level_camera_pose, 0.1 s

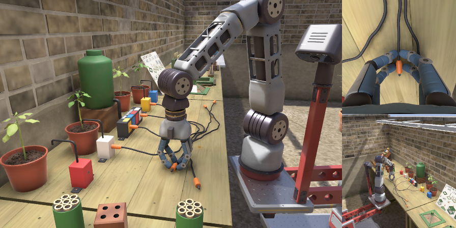R 13 394 679, 1 100 3, 95 0 -33, 2, tips 18 -9 147, 18 9 148, -18 15 146, -18 -15 146. Base. Camera 409, 0 33 95, 100 1 0
R503598420501600503595500467002t500500500i500500500m500500500r500500500 B500500500

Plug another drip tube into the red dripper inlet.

R503599420501600503595500467000t500512494i500482491m500484494r500516494
